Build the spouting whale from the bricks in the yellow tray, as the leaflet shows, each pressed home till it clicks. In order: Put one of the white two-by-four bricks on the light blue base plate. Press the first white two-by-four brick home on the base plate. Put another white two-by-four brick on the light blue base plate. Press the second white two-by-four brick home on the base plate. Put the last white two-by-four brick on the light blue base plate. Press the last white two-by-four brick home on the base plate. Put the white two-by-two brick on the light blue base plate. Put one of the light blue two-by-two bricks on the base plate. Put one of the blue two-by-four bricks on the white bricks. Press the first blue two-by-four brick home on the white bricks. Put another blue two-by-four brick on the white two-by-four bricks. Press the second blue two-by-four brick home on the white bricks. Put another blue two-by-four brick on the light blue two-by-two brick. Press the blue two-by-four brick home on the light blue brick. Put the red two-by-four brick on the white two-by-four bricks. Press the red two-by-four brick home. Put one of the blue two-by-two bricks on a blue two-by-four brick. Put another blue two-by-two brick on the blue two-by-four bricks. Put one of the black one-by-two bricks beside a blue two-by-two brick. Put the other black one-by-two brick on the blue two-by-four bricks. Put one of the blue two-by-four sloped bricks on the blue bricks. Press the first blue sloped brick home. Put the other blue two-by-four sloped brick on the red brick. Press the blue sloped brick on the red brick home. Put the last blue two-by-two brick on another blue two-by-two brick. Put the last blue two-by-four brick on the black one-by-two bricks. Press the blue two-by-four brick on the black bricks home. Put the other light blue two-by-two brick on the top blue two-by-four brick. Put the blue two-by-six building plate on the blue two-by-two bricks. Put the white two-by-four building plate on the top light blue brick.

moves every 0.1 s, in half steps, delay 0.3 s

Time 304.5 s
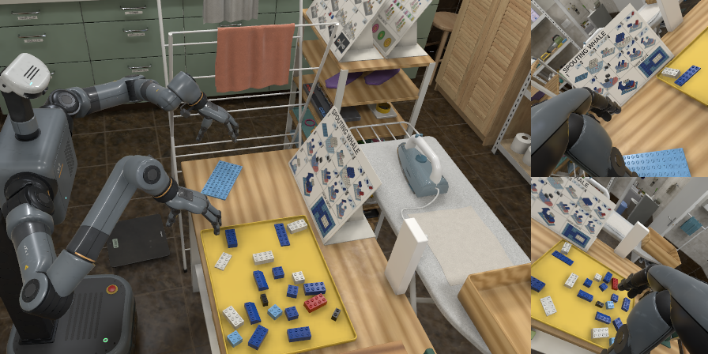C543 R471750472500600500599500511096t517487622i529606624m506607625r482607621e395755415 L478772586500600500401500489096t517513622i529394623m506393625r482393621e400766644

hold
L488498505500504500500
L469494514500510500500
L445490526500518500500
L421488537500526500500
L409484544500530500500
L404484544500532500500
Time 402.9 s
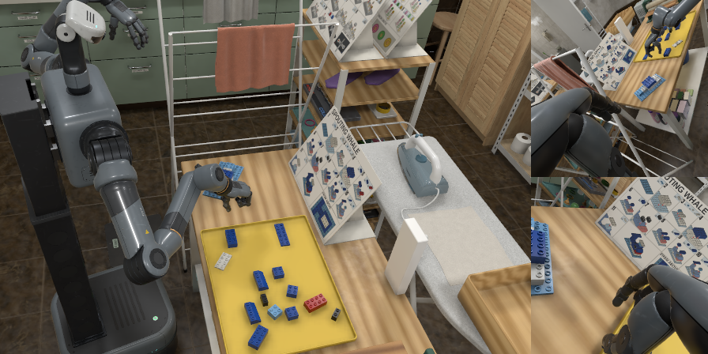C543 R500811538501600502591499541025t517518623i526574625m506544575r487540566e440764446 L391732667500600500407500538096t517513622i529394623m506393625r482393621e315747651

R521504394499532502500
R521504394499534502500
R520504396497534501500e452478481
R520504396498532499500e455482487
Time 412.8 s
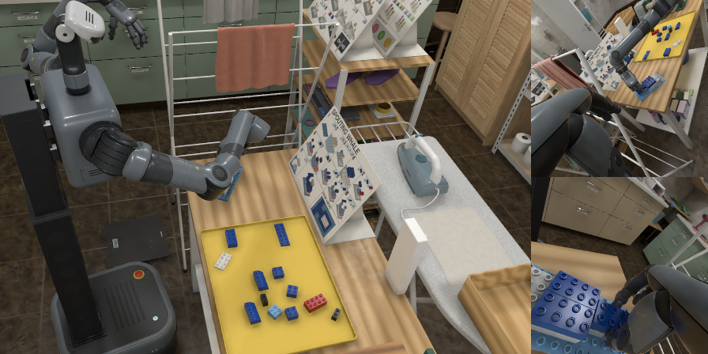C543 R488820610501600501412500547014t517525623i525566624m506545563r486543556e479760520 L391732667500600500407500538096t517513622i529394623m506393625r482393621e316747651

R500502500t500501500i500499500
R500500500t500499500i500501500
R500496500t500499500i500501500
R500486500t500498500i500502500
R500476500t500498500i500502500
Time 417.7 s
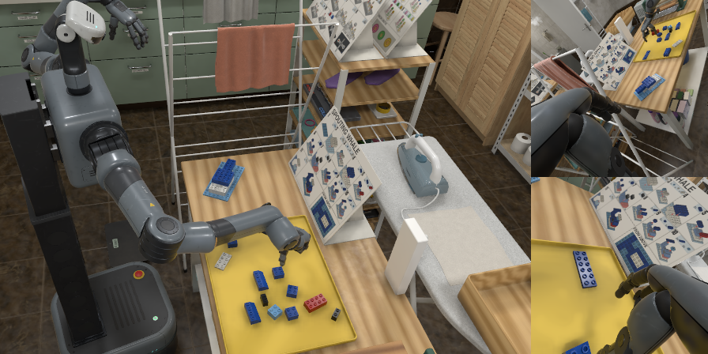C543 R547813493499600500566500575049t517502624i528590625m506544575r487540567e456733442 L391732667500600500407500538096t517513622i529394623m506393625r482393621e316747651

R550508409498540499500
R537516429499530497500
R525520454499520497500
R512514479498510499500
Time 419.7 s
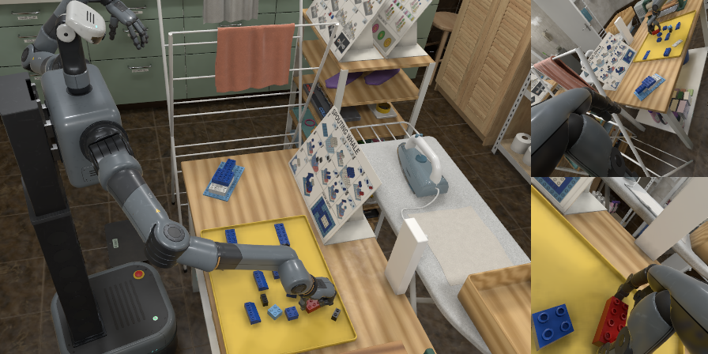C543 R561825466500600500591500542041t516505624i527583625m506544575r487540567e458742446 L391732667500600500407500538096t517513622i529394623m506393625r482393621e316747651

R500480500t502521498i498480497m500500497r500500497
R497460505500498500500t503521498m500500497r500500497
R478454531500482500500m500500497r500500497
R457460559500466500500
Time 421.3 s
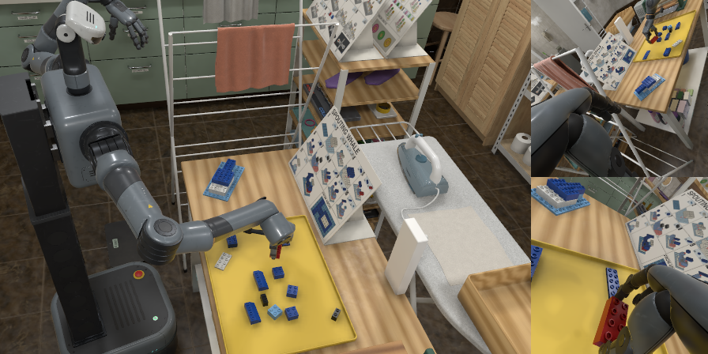C543 R529813513501600500521500598039t516508624i527581625m506545564r486542557e456737443 L391732667500600500407500538096t517513622i529394623m506393625r482393621e316747651

R440494586502452501500
R440494586502452501500
R440494584500452500500e537530547
R440494584500452500500
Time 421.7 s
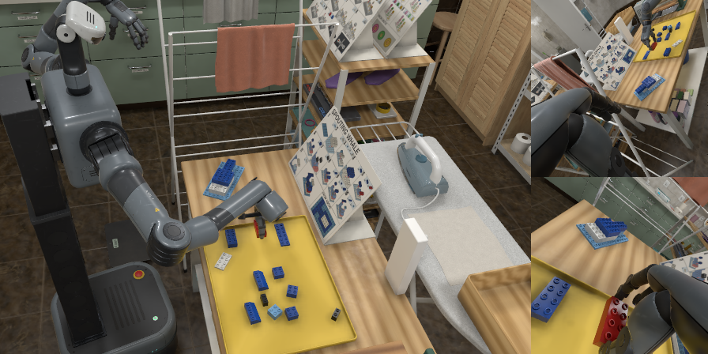C543 R514812535500600500479500598039t516508624i527581625m506545564r486542557e462744449 L391732667500600500407500538096t517513622i529394623m506393625r482393621e316747651

R440494584500452500500
R440494586500452500500
R440496586502452501500
R440498584502452501500
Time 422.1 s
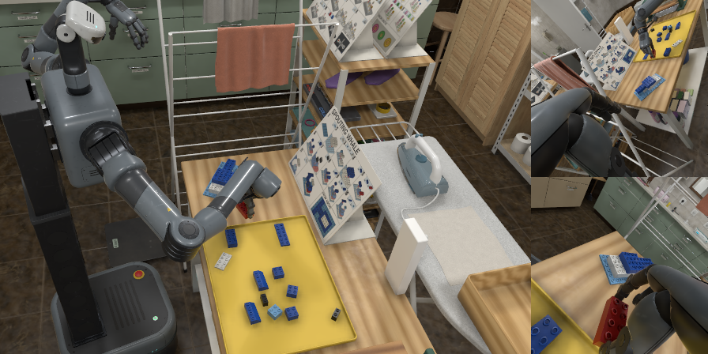C543 R500811553501600500445500583039t516508624i527581625m506545564r486542557e470752461 L391732667500600500407500538096t517513622i529394623m506393625r482393621e316747651

R440500584500452500500
R444502582500454500500
R456510561500464500500
R472516539500478500500
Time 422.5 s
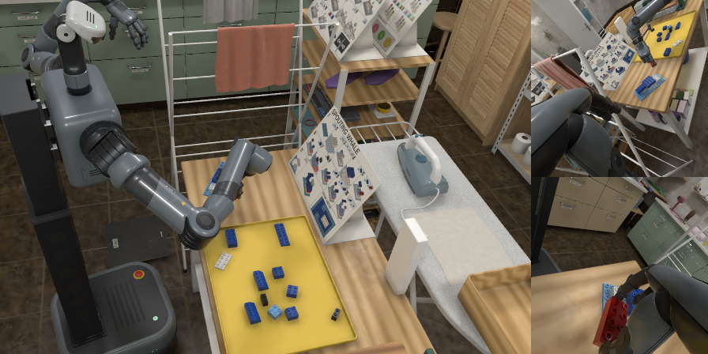C543 R489810570500600501421500561039t516508624i527581625m506545564r486542557e477758479 L391732667500600500407500538096t517513622i529394623m506393625r482393621e316747651

R487512518500490500500t504520498
hold
hold
hold
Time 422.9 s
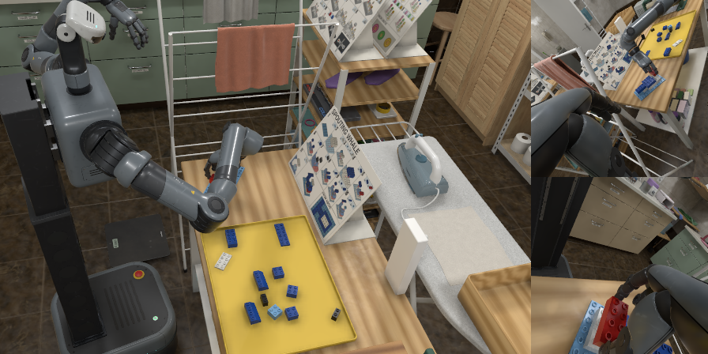C543 R480813582500600500409500540039t516508624i527581625m506545564r486542557e479761492 L391732667500600500407500538096t517513622i529394623m506393625r482393621e316747651

R498504499501502498500
R496508498
R496516498
R500522500500502500500
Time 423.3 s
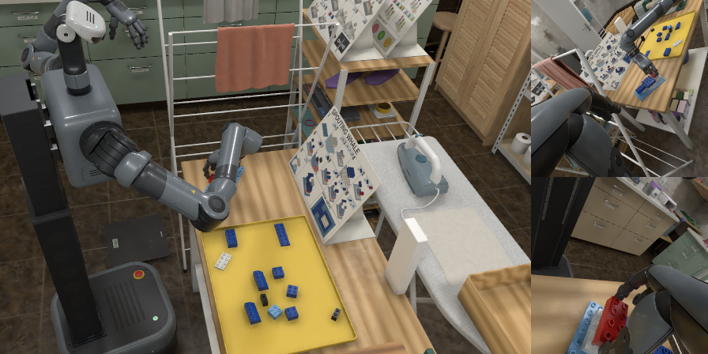C543 R480813582501600500409500541039t517508624i527581625m506545564r486542557e479761491 L391732667500600500407500538096t517513622i529394623m506393625r482393621e316747651

R501520503
R502516505
R501512503
R500510500
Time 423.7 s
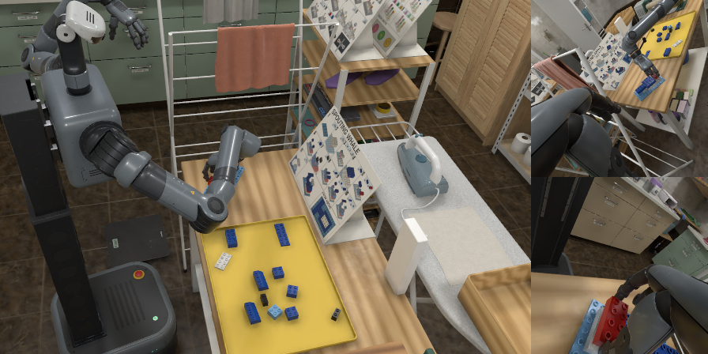C543 R480817582501600500409501542039t517508624i527581625m506545564r486542557e478763491 L391732667500600500407500538096t517513622i529394623m506393625r482393621e316747651

R500508500
R500508500
R500512500
R500514500
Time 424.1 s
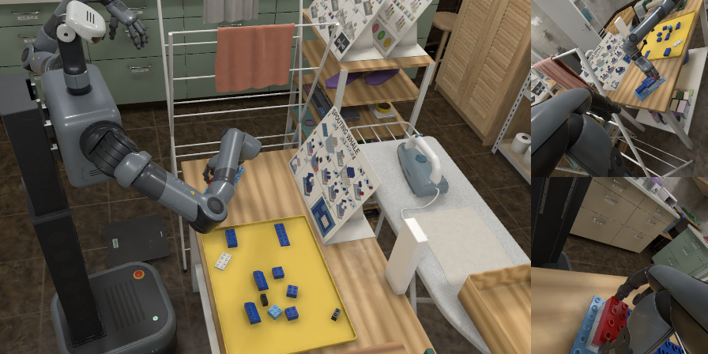C543 R480819583501600500409501542039t517508624i527581625m506545564r486542557e478764492 L391732667500600500407500538096t517513622i529394623m506393625r482393621e316747651

R500514500500500500500
hold
hold
R501506498t503523498i498479496
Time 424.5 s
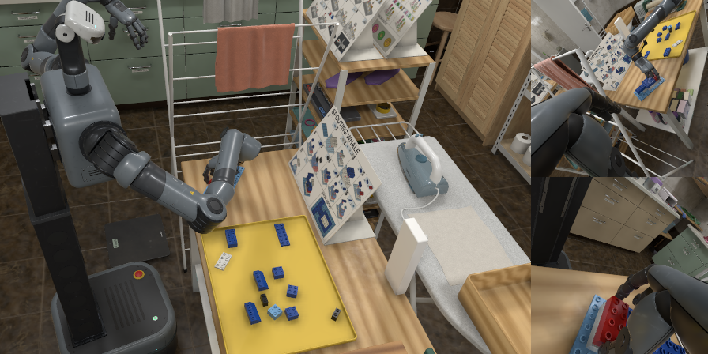C543 R480820583501600501409501542039t517507623i527581625m506545564r486542557e478764492 L391732667500600500407500538096t517513622i529394623m506393625r482393621e316747651

R501498498t503524498i498478496
R502498501
R502498501500498500500
R499500502
R499504502
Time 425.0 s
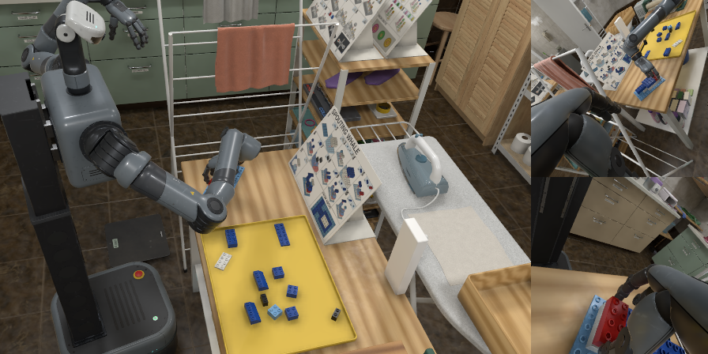C543 R480819583501600500409501542039t517507624i527581625m506545564r486542557e478764492 L392732667500600500407500538096t517513622i529394623m506393625r482393621e316747651

R500506500
R501510498
R501514498e502498501
R500516500
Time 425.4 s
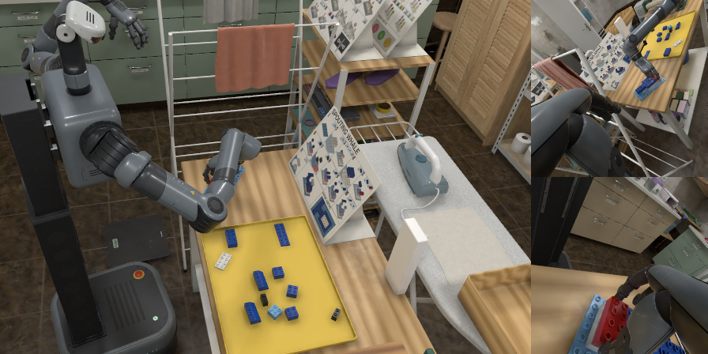C543 R480820583501600501409501541039t517507624i527581625m506545564r486542557e478764493 L391732667500600500407500538096t517513622i529394623m506393625r482393621e316747651

hold
hold
R501508498t502518499i499484498
R501502498t501506500i500494500
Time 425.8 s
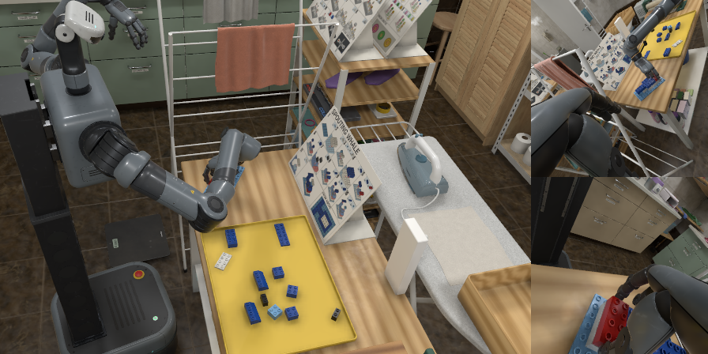C543 R480820583502600501409501541039t517507624i527580625m506545564r486542557e478763493 L391732667500600500407500538096t517513622i529394623m506393625r482393621e316747651

R501500498t500499500i500501500
R501496498t500499500i500501500
R500486500t500498500i500501500
R500476500t500498500i500501500
R495470502t500496500i500503500
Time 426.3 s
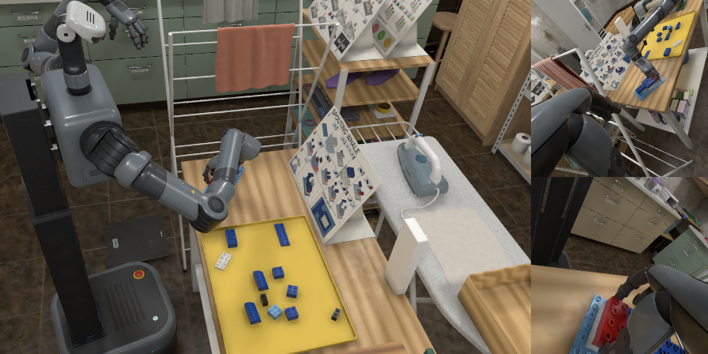C543 R480820583501600501409501541042t517505623i527583625m506545564r486542557e478763492 L391732667500600500407500538096t517513622i529394623m506393625r482393621e316747651

R487472505501500503500t500498500i500506500m500499503r500499502
R469482514500500504500t500501500m500499507r500499505
R454492517501500507500m500499507r500499505
R462504514m500500506r500499506
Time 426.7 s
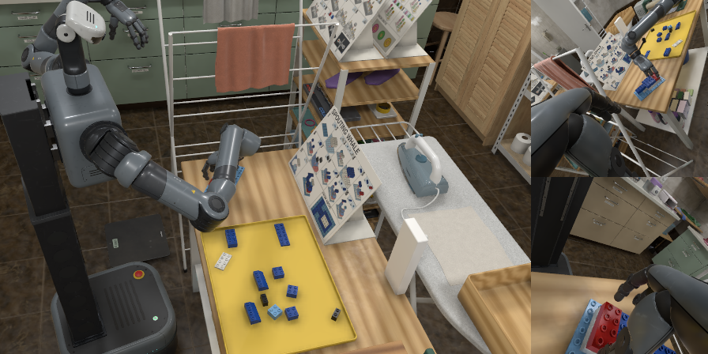C543 R478813584500600501409500541047t517502623i527587625m506544566r487542558e479762492 L391732667500600500407500538096t517513622i529394623m506393625r482393621e316747651

R478512509m500500504r500499505
R490516502m500500503r500499504
R498518499
R503522499r500500501
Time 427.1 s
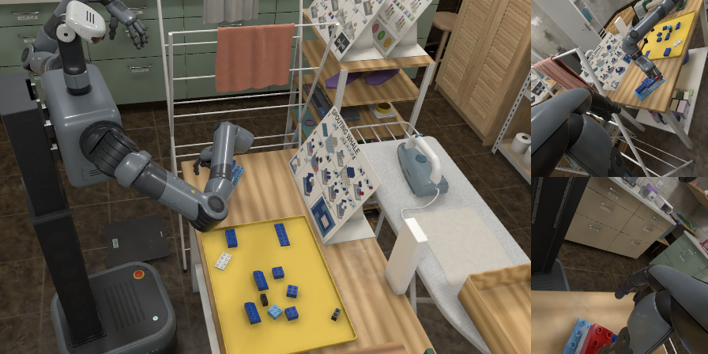C543 R471814587498600501409497541046t517504623i527589625m506544573r487540564e478764493 L391732667500600500407500538096t517513622i529394623m506393625r482393621e316747651

R504528500
R505534498
R505534498
R508534497
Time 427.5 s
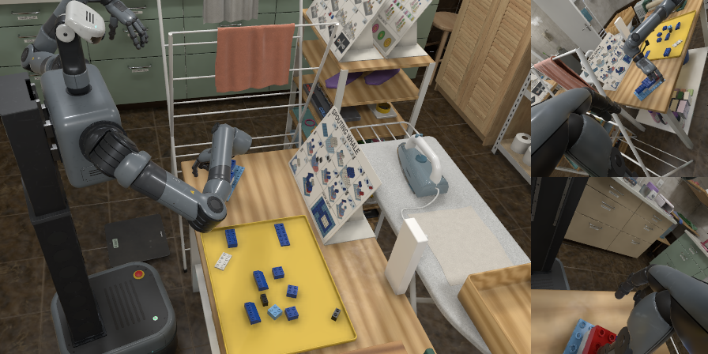C543 R471817587499600501409498541045t518504623i527589625m506543574r487540566e478764494 L391732667500600500407500538096t517513622i529394623m506393625r482393621e316747651

hold
Rt497500501
hold
R506528496t497499501
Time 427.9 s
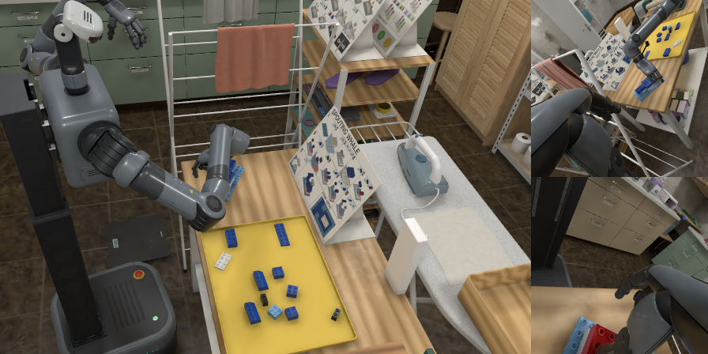C543 R471817587502600500409501541045t519505623i527589625m506543574r487540566e478764494 L390732667500600500407500538096t517513622i529394623m506393625r482393621e316747651

R503510495t496499500
R502488496t498498500i500497500m500500501
R504470496504504511500i499491500
R507458486502512505500t501498500i499488500
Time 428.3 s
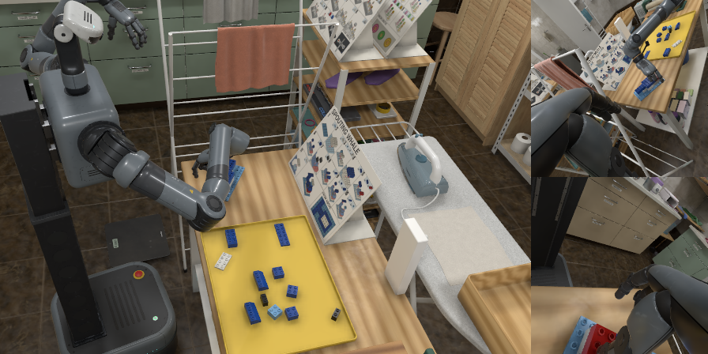C543 R471817587501600500409501541044t516505624i527589625m506543574r487540566e478764494 L391732667500600500407500538096t517513622i529394623m506393625r482393621e316747651

R515468465501530503500t501502500i500498500
R526484448499546502500t501512500i500494500m500500498r500500498
R532496440499554502500t500503500m500501500r500500501
R534500441499554502500t500505500r500500501
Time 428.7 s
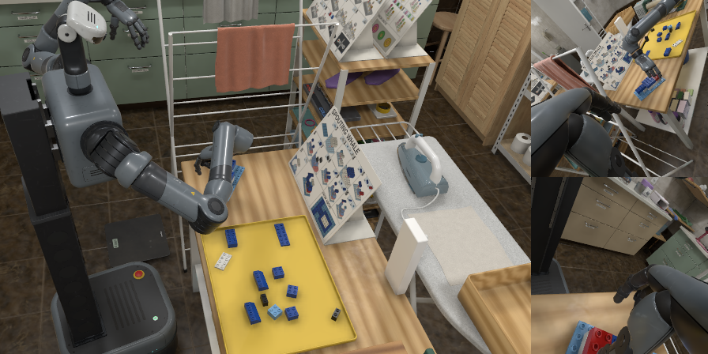C543 R474810582498600501417497556040t517505624i527580625m506543575r487540566e478763487 L391732667500600500407500538096t517513622i529394623m506393625r482393621e316747651

R534502441499554502500t500507500i500499500m500500501e467472414
R531502442498554499500t500507500i499492499m500500499r500500499
R531502442498554499500t500499500i500501500m500499500r500500499
R532504440498554499500t500502500i500502500r500501500
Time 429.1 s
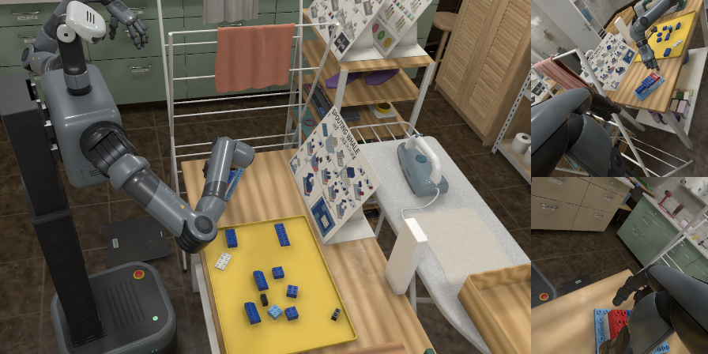C543 R480810570497600501443497582031t517512624i526575625m506544575r487540567e471758467 L392732667500600500407500538096t517513622i529394623m506393625r482393621e316747651

R532504440498554499500r500500501
R532502440499556502500
R534502441499556502500
R531502442498554499500
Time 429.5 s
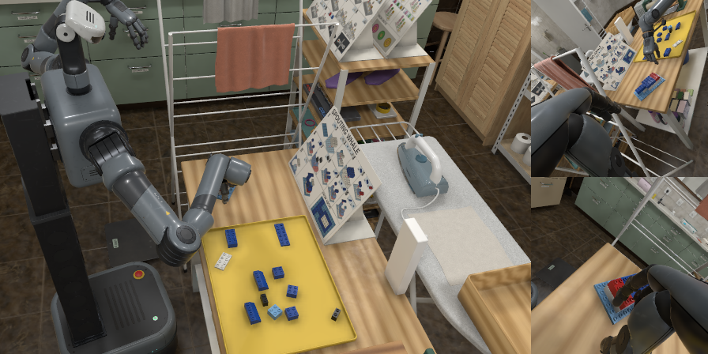C543 R488810555498600501487499599026t517516624i526575625m506543575r487540567e461751452 L392732667500600500407500538096t517513622i529394623m506393625r482393621e316747651

R531502442498554499500
R531504442498554499500
R532504440498554499500
R532502440497554501500e449510477
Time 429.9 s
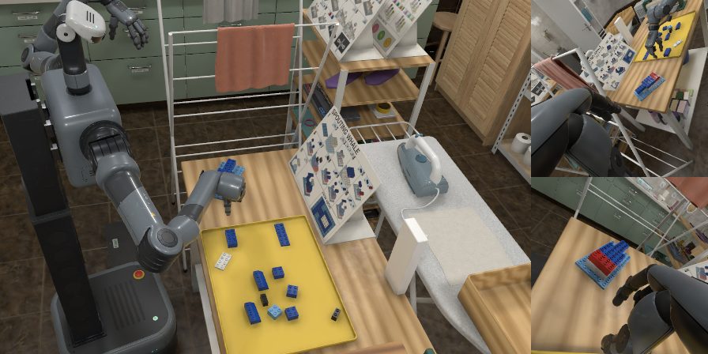C543 R494810544498600501524499597025t517517624i526575625m506543575r487540567e452742442 L391732667500600500407500538096t517513622i529394623m506393625r482393621e316747651

R533502443497556501500e446528482
R534504441498556499500
R532504440498556499500
R532504440497556501500
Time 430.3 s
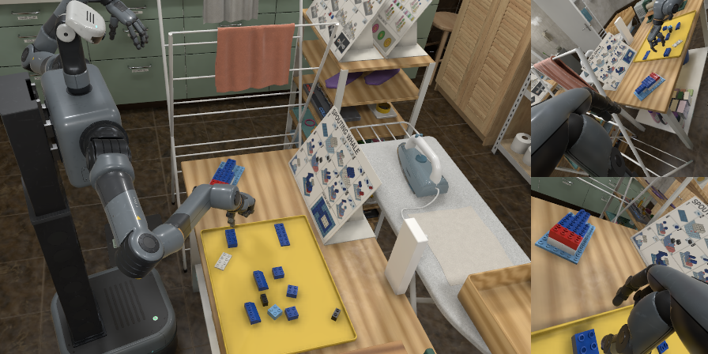C543 R502811529498600501566500575025t517517624i526575625m506543575r487540567e441743436 L391732667500600500407500538096t517513622i529394623m506393625r482393621e316747651

R534504441496554500500
R534504441496556498500
R534504441498556499500
R532504440497556501500
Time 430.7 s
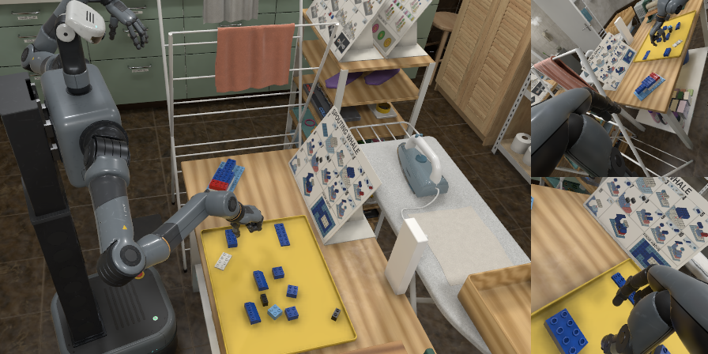C543 R510811516499600501591501542025t517517624i526575625m506543575r487540567e431751436 L391732667500600500407500538096t517513622i529394623m506393625r482393621e316747651

R532504440497556501500
R533504443497556501500e501530516
R535504444497556501500e510526516
R534504441497554501500
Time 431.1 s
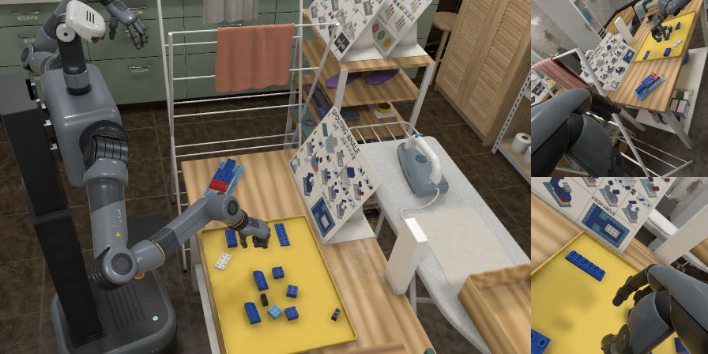C543 R517812502499600501600501500025t517517624i526575625m506543575r487540567e426759438 L391732667500600500407500538096t517513622i529394623m506393625r482393621e316747651

R534504441498554499500
R533502443498556499500
R532504444497556501500
R532504444497556501500e532522525
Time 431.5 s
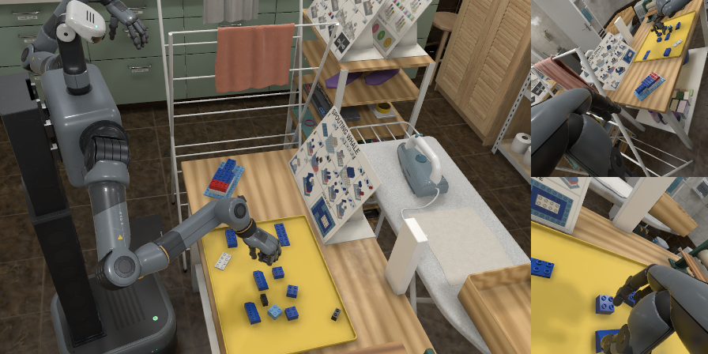C543 R524812489500600501591500459025t517517624i526575625m506543575r487540567e428764442 L391732667500600500407500538096t517513622i529394623m506393625r482393621e316747651

R533504443499556502500e537518525
R533504443499554502500
R533502443497554501500
R533502443498554499500
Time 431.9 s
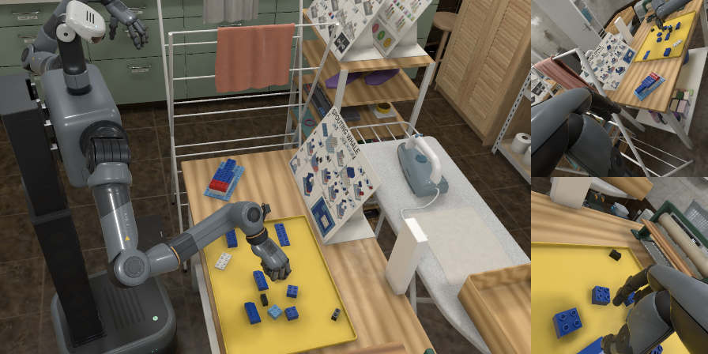C543 R531813478500600501570500428025t517517624i526575625m506543575r487540567e435769447 L391732667500600500407500538096t517513622i529394623m506393625r482393621e316747651

R533504443498554499500
R531506446498552499500
R523514458499540502500
R516518472499528502500
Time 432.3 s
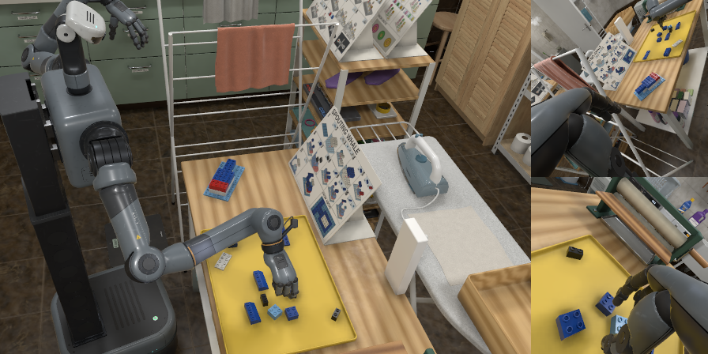C543 R538813464500600500534500406025t517517624i526575625m506543575r487540567e444773455 L391732667500600500407500538096t517513622i529394623m506393625r482393621e316747651

R507512486498514499500
R502504496e501496498
hold
hold
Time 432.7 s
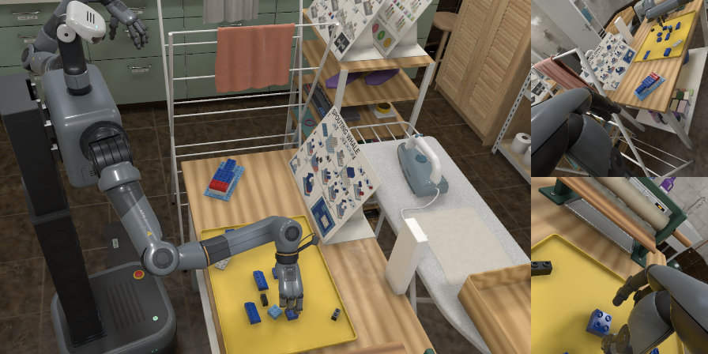C543 R542816457500600500512500401025t517517624i526575625m506543575r487540567e450774460 L392732667500600500407500538096t517513622i529394623m506393625r482393621e316747651

R501512498
R503524499
R503528499
R502528501t500504500i500498500
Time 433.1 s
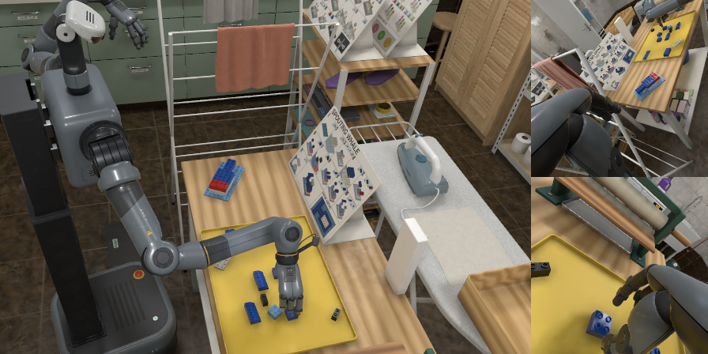C543 R542817457500600500512500401025t517517624i526575625m506543575r487540567e450773460 L391732667500600500407500538096t517513622i529394623m506393625r482393621e316747651

R500524500t500506500i500495500
R500518500t500506500
R500512500t500505500i500496500
R500506500t500505500i500496500
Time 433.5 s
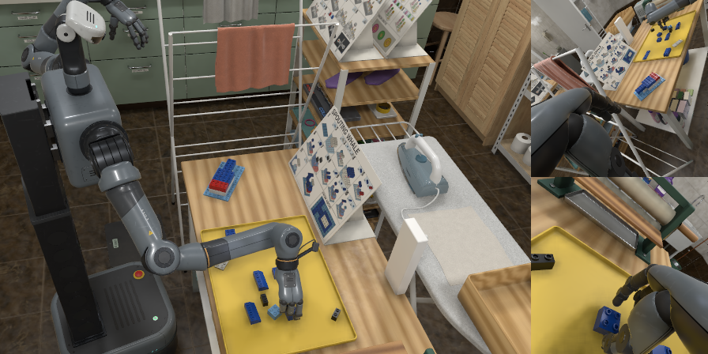C543 R542823457500600500512500401021t517520624i526573625m506543575r487540567e450775461 L391732667500600500407500538096t517513622i529394623m506393625r482393621e316747651

Rt500505500i500495500
Rt500503499i500497499
Rt501510497i499490497m500500498r500500497
Rt502518495i499484495m500500497
R500496500t502520494i499482494m500500497r500500497
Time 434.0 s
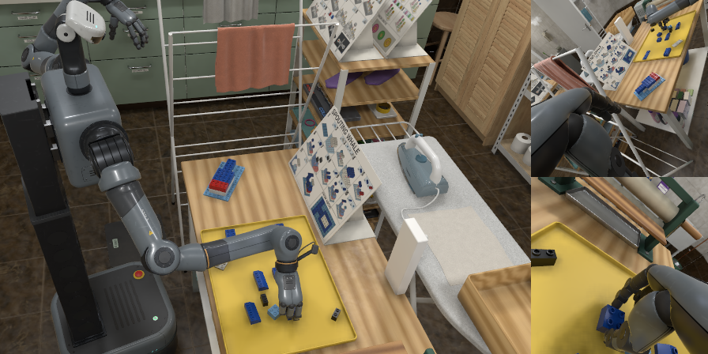C543 R542825457500600500512500401015t517525624i525569625m506543575r487540567e450775461 L391732667500600500407500538096t517513622i529394623m506393625r482393621e316747651

R499476502i499482494m500500497r500500497
R496456507500498500500i498481494m500500497r500500497
R487454540500482500500t504518495m500500497r500500497e488492483
R475464577500464500500t505518495m500500497r500500497e477498480
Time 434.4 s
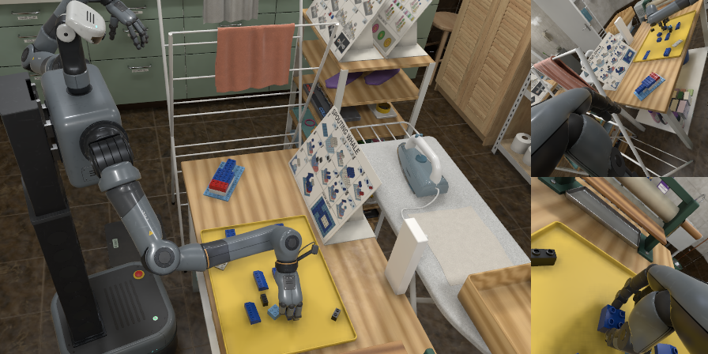C543 R542823457500600500512500401012t515527623i525568624m506543571r487540563e450775461 L392732667500600500407500538096t517513622i529394623m506393625r482393621e316747651

R466478595500456500500e472504484
R465488603502452501500m500500497r500501497e475506488
R466494606502450501500e480504490
R466496606502450501500e487502494
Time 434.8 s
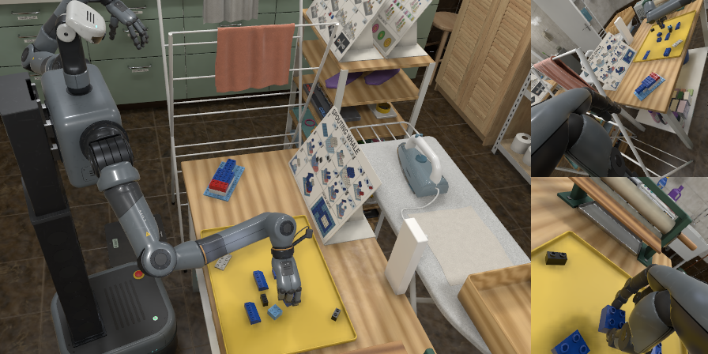C543 R538815469501600499530499405012t515527623i525568624m506543568r487540560e446774457 L391732667500600500407500538096t517513622i529394623m506393625r482393621e316747651

R466498606502450501500t505518495m500501498r500501499e493500496
R466496606500450500500
R464494605500452500500
R466494606502452501500
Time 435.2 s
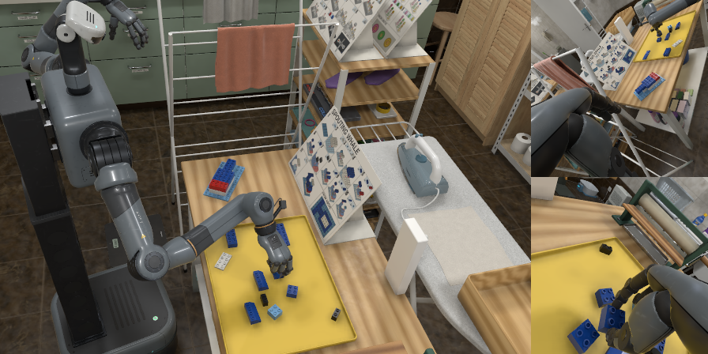C543 R530814495501600500567499426012t516527623i525568624m506544565r487541557e442775456 L391732667500600500407500538096t517513622i529394623m506393625r482393621e316747651

R466496604502450501500e514498507
R466496604502450501500e520496510
R466494604502450501500e523500516
R466494606502450501500e524504523
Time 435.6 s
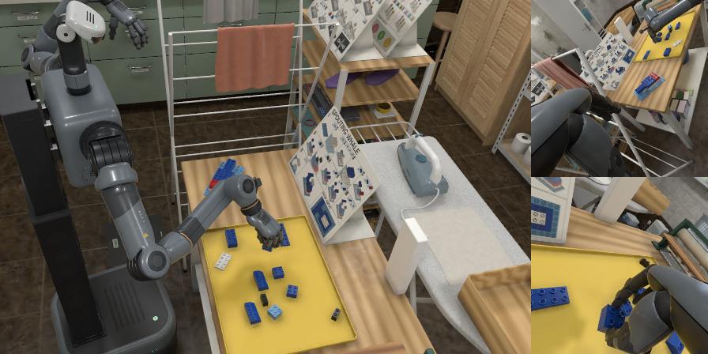C543 R522813518501600499590499456013t516527623i525568624m506544564r487542557e444775457 L391732667500600500407500538096t517513622i529394623m506393625r482393621e316747651

R466494606502452501500e527504527
R466494606502452501500e529504532
R466496604502450501500e530504535
R466496604502450501500e531504540
